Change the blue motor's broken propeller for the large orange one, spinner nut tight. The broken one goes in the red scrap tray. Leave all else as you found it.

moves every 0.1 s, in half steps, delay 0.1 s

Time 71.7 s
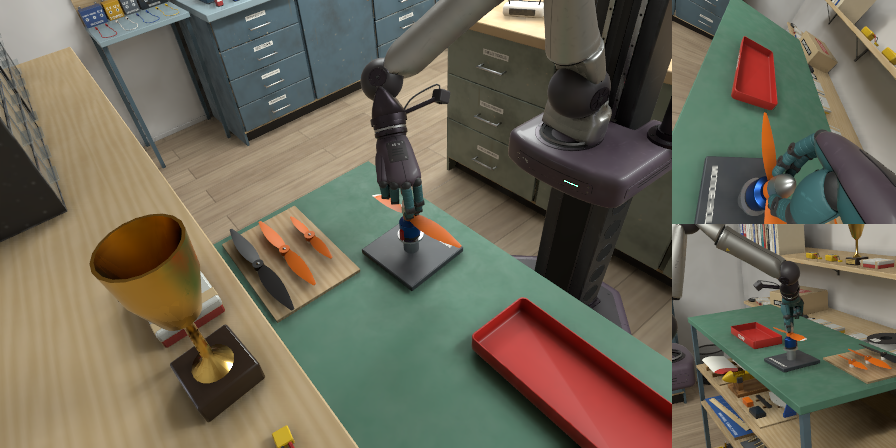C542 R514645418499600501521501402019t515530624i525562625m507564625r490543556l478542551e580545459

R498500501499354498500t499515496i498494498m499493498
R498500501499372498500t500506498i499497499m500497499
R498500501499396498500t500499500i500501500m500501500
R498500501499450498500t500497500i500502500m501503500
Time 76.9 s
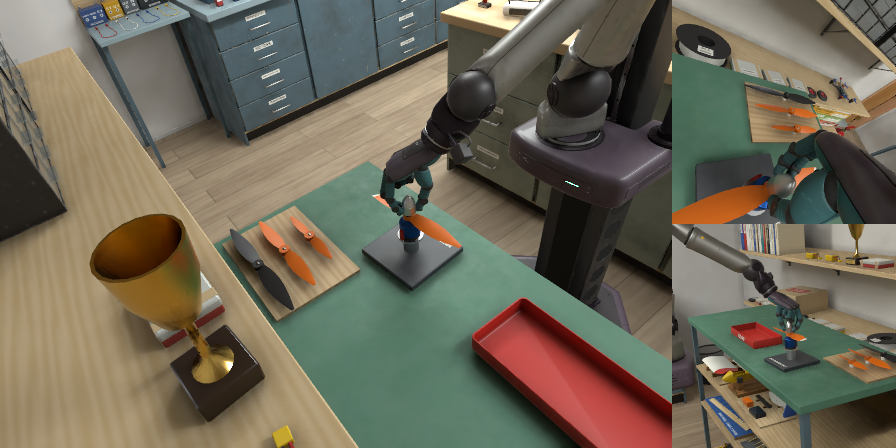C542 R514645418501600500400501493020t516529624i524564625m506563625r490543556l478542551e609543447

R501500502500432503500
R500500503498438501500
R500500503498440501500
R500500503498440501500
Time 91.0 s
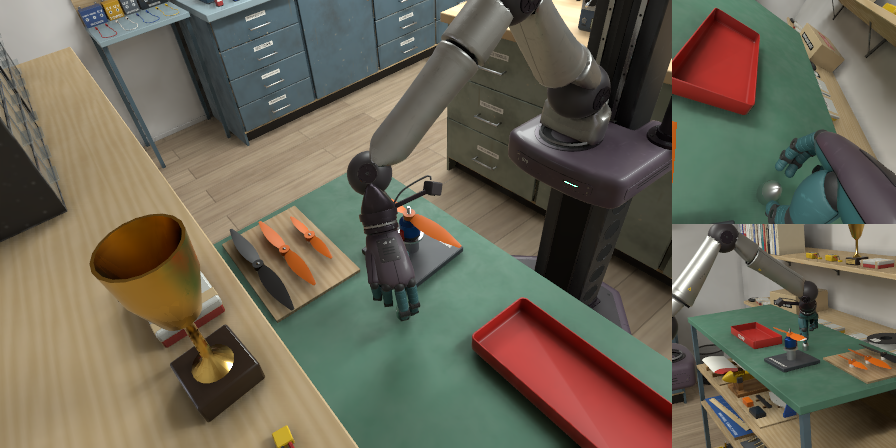C542 R506662379503600497509497400031t515525624i524571625m506571625r490541565l479539559e563559443

R500376523480562470500t500501500i500499500m500499500r500500501l500500501
R503390543480566467500t500507499i500497500m500497500r500500499l500500499
R509418571482566463500t499495501i501501501m500501501r500500501l501500501
R516448599485564461500
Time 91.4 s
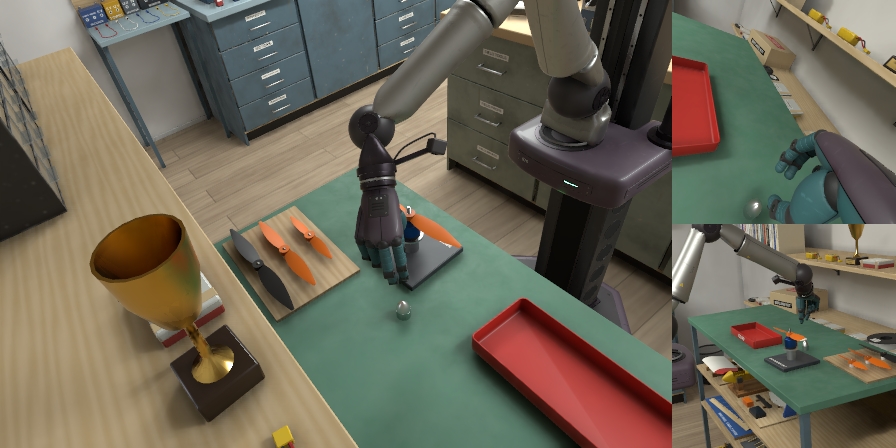C542 R506642383516597483473488404024t516530623i523569625m506569625r490540565l478539559e573550452

R519476619488560461500
R522496630490556460500
R523506629490552465500
R521510620493546468500
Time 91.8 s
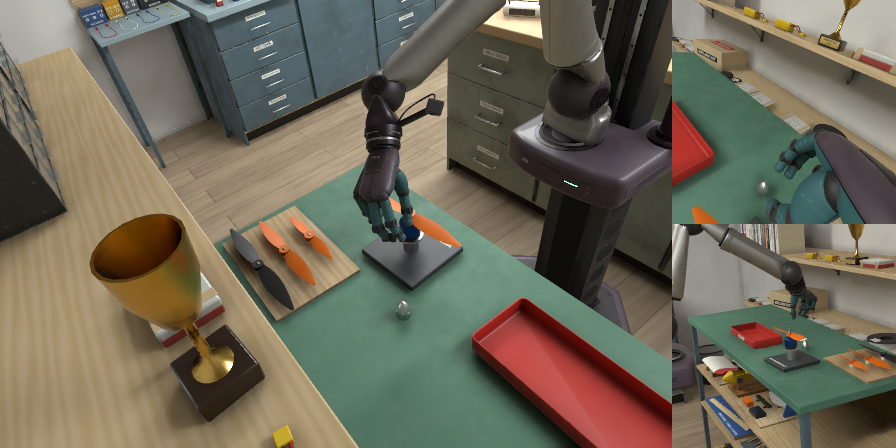C542 R509637398527592470444490418031t515524624i524570625m506570625r490540566l479539560e579546459

R518508599494538472500
R516506576496528478500
R512504551496518485500
hold
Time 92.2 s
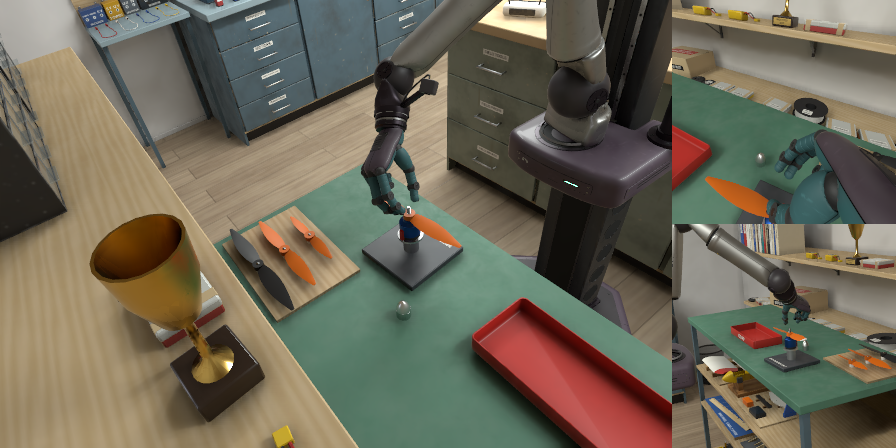C542 R513639415533585459425498434031t515524624i524570625m506570625r490540566l479539560e584544464

hold
hold
hold
R501524502
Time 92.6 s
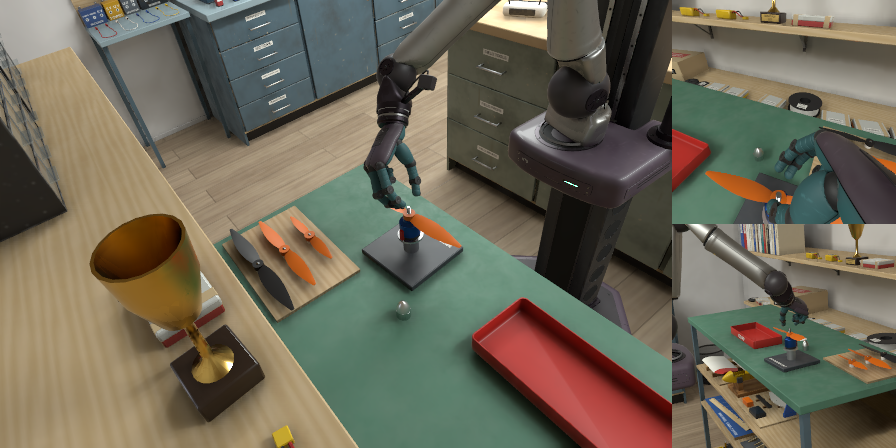C542 R513639418534584457422500437031t515524624i524570625m506570625r490540566l479539560e584543465

R501546502500502500500t501505499i499498499m500498499r500500499l500500499
R501560502t500504500i500495500m500495500r500499500l500499500
R501554502i500496500r500500501l500499500
R501534502t500502501i500497501m500496501r500500501l500500501
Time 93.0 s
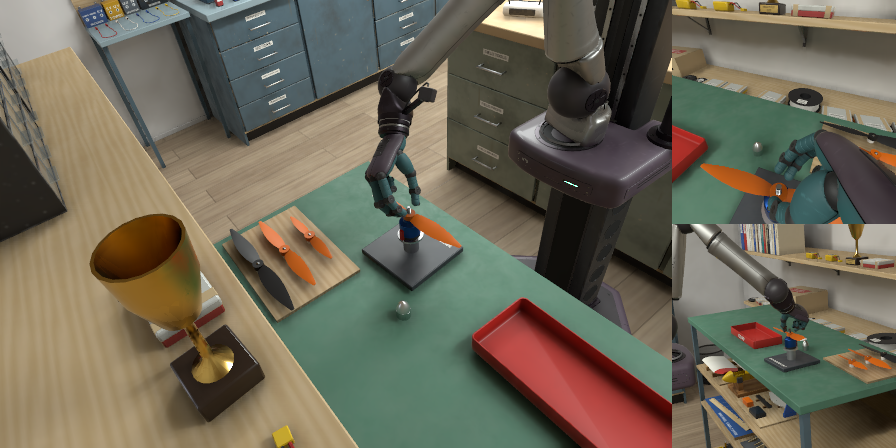C542 R513646418534584457422500437025t515527624i524567625m506567625r490540566l479539559e581545464

R501516502503502500500t500503500i500496500m500495500
Rt500504500i500495500m500495500
Rt500499500i500494500m500497500
R503500500500500500500i500497500m500500499
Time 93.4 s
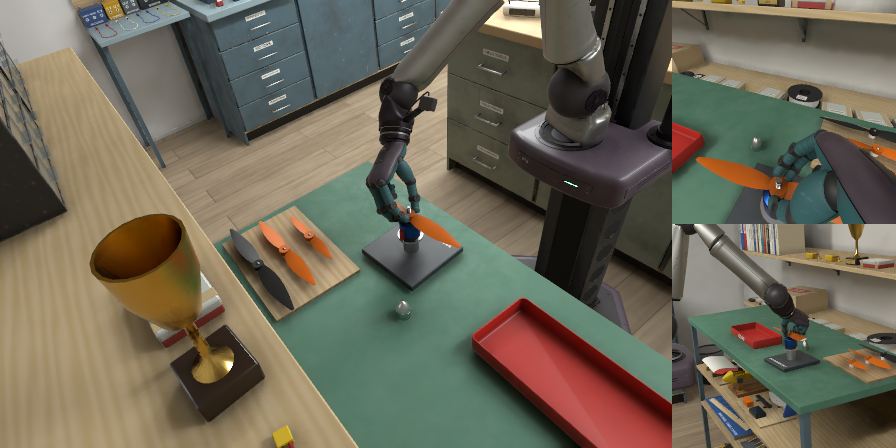C542 R513649418534584458421500438020t515528625i524562626m506563626r490540566l479539560e578545463

Rt500506498i499498499m500497498r500500499l500500499
R504500502t501513497i499497498m500494498r500500497l501500497
Rt501514496i499496498
Rt501510498r500500497l501501497
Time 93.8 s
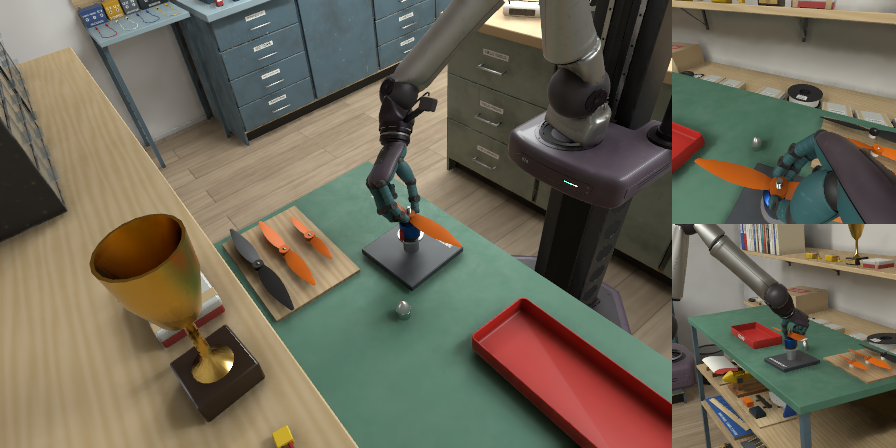C542 R513649418534584458422500438018t515530624i524562625m506563625r490540564l479539558e578545463

Rr500500497l501500497
R503500500r500500497l501500498
Rr500500497l500500498
Rt502510498r500500497l500500498
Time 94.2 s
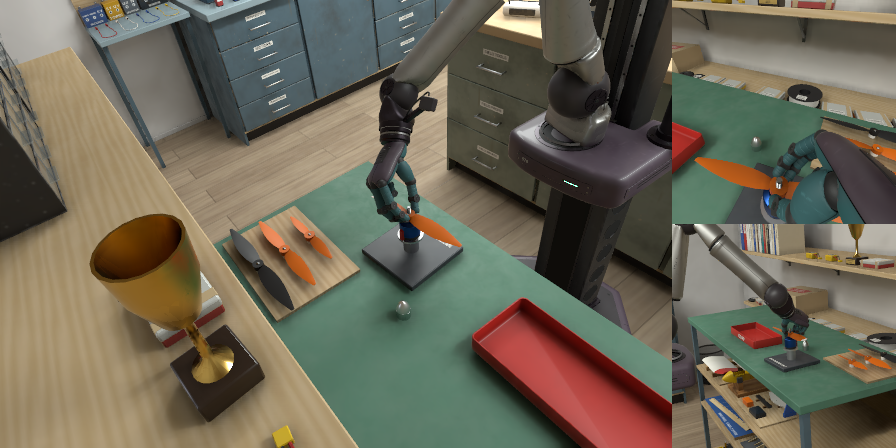C542 R513649418534584458422500438018t515530624i524562625m506563626r490540561l479539555e578545463

Rt502512497i499494498m499493497l500500498
Rt502513496r500501497l500501498
Rt502514496m500492497
Rl500501499
R503486500r500501499l500501499
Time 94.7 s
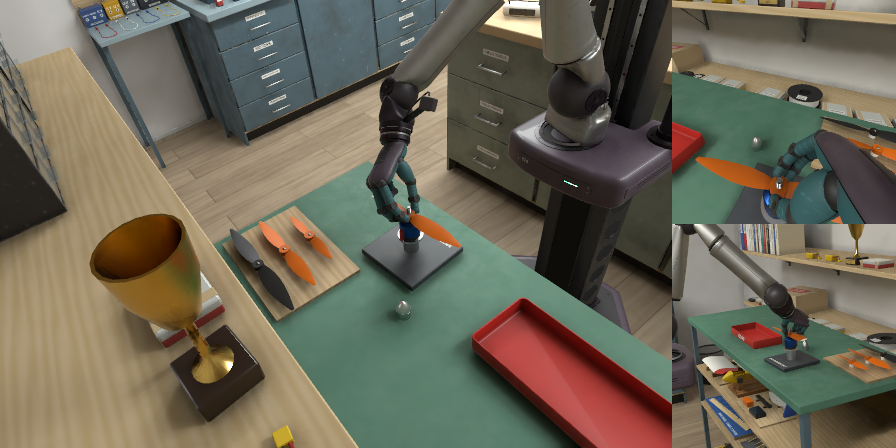C542 R513649418534584458422500438017t515530624i524562625m507562625r490541557l479540552e578545463

R503460500
R506434495
R513420485i499493498m499494497r499501499l500501499
R531426458
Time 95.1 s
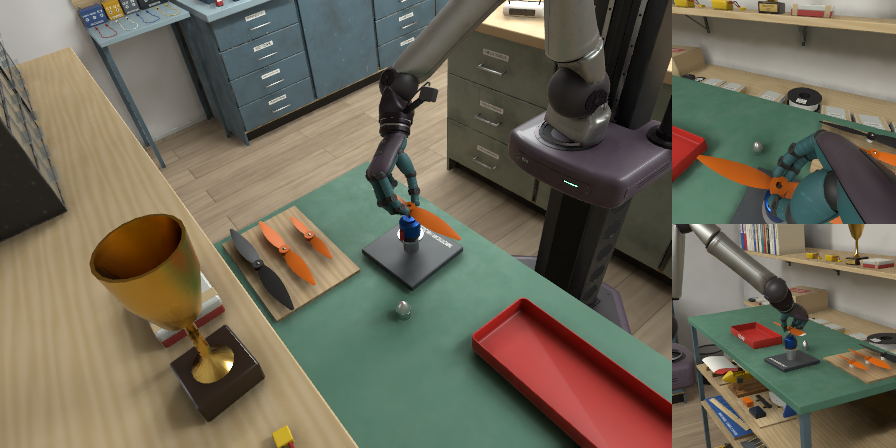C542 R514641418534584458422500438017t515530624i524562625m507561625r490542556l478541551e584543464

R551444425
R568464402500502500500
R580482388
R585494381500504500500
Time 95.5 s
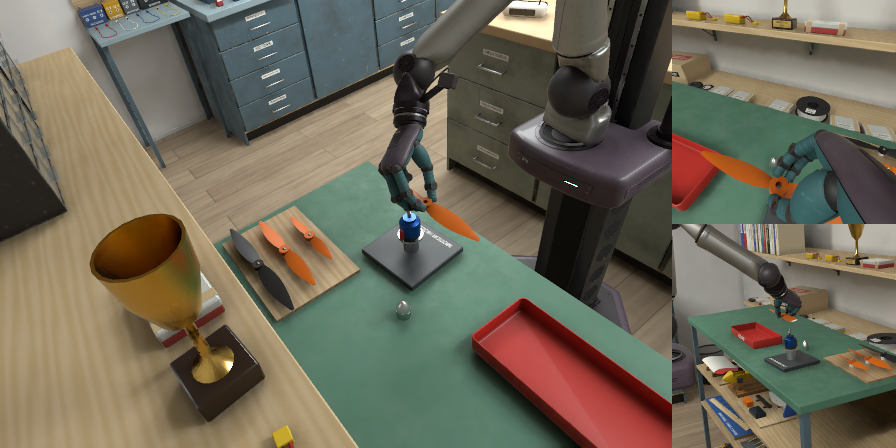C542 R522634406534584458421501438017t516530624i524562625m506561624r490542556l478542551e592541465

R585502381498504501500
R585510381498504501500
R585520384498504501500
R583530385500504500500t500514496m500495499r500501500
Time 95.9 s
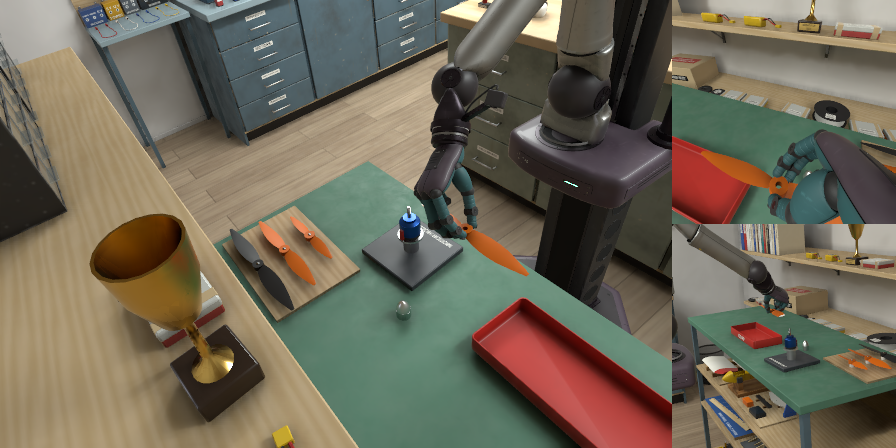C542 R537635384532584457420500440017t516530624i524562625m506561624r490542556l478542551e598540465

R582542387500504500500
R580550388500504500500e474512447
R579554389e470516435
R578558392500504500500e482520418
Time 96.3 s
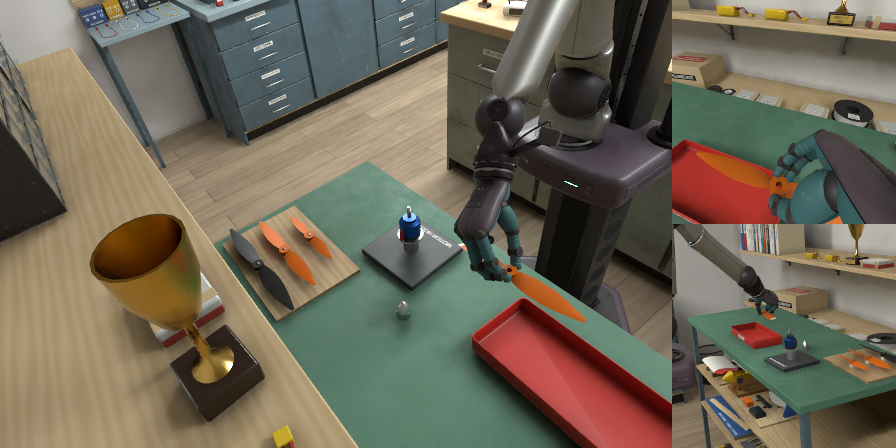C542 R548642367532584456419500441017t515530624i524562625m506562625r490543556l478542551e596541460

R576558396
R574558403
R569552409
R559544419498504501500
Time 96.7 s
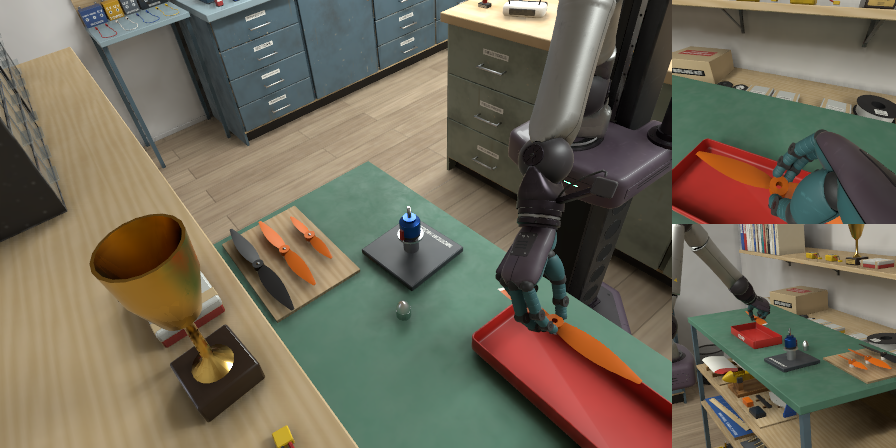C542 R560652349532584456418501442017t515530624i524562625m506562625r490543556l478542551e594545445

R545532437
R531520458
R516508478
hold
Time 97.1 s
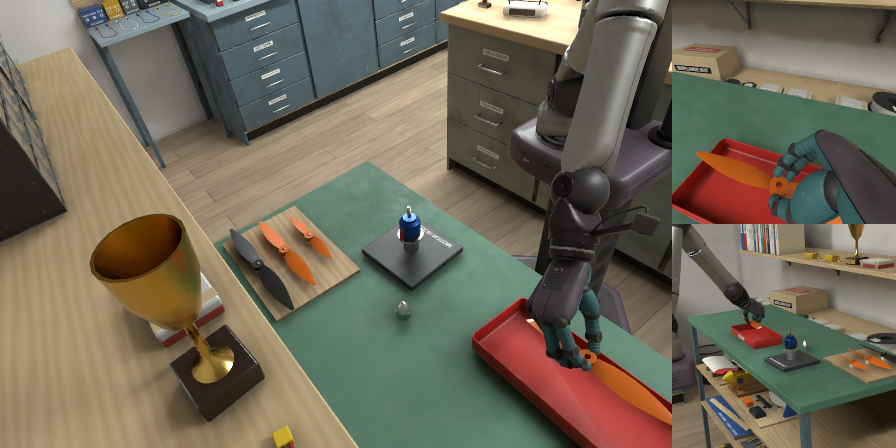C542 R568658339531584456417500444017t515530624i524562625m506562625r490543556l478542551e603550431

hold
hold
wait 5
R498526504
R496554505
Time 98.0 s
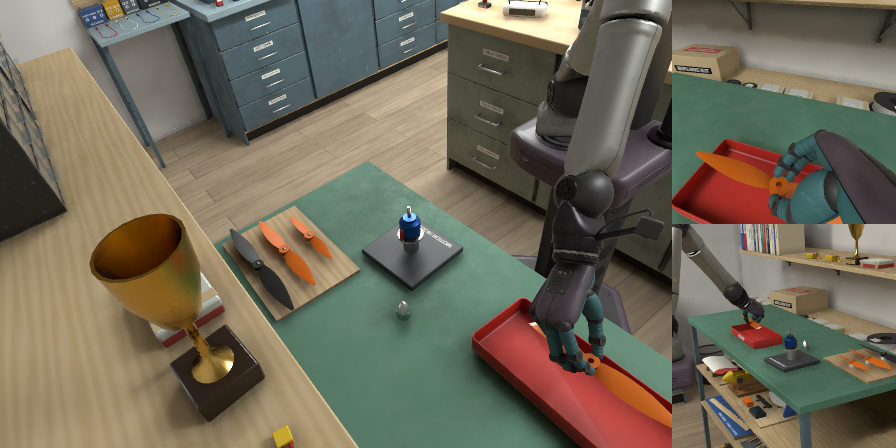C542 R568658338530584455417500444017t515530624i524562625m506562625r490543556l478542551e604551429

R496570505e520540437
R496566505e516540442
R498552507e512534453
R499540506e510528464
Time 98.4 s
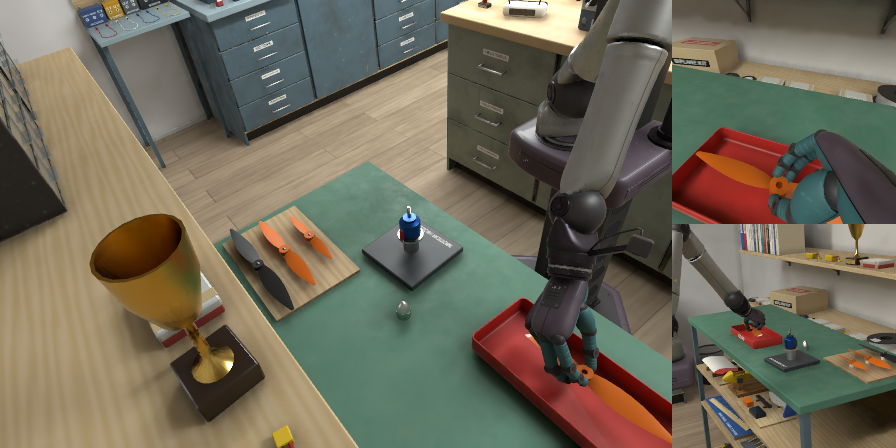C542 R567667338531584455417500444017t515530624i524562625m506562625r490543556l478542551e606556422

R500524503e507518477
R500512503500502500500e505510486
hold
hold
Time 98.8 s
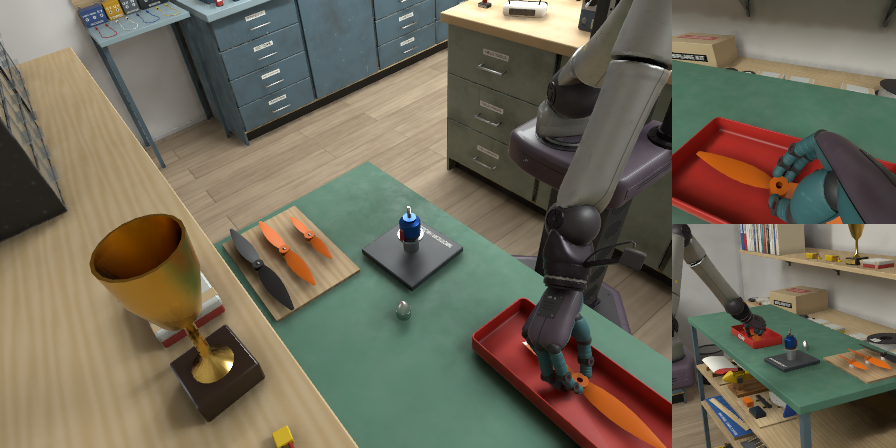C542 R567672339530584455417500444017t515530624i524562625m506561625r490543556l478542551e607559417

hold
hold
Rt501507498i500497499m500497499
R502500503t500501500i500500501m500500501
Rt500498500i500502500m500502500
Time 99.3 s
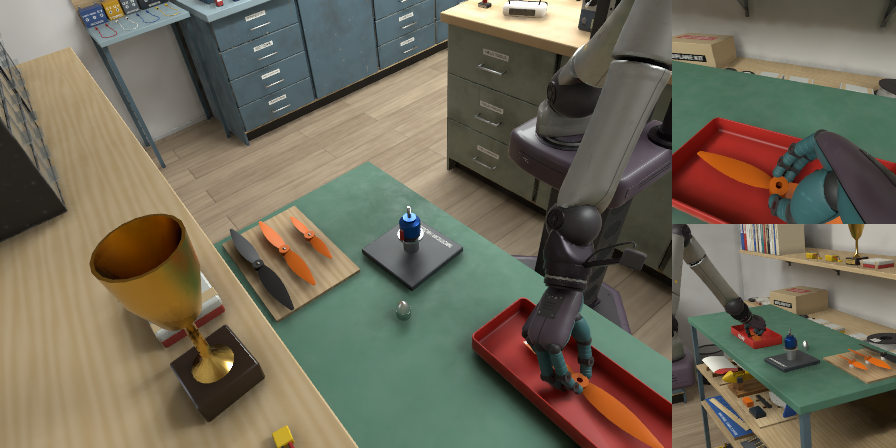C542 R567672339530584455417500444017t515530624i524562625m506561625r490543556l478542551e608559417

Rt500496500i500504500m500505500
R501500502t500494500i500508500m500510500r500499502l500499501
Rt500494500m500510500r500497503l501497503
Rt500498500i500504500m500510501r500498506l500498504
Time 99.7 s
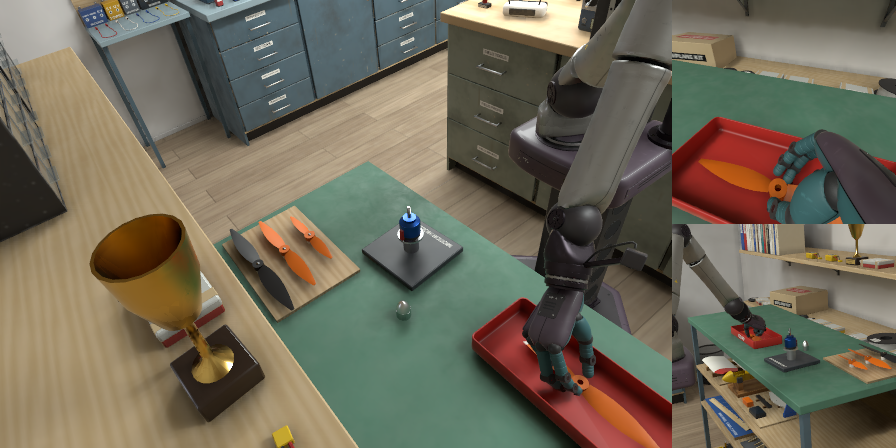C542 R567672339530584455417500444025t515525624i524566625m506565624r490543556l478542551e608559417

Rr500499504l501498504
Rl501500505
R500498503m499503501r500500502
R500480503m499502501r500500502
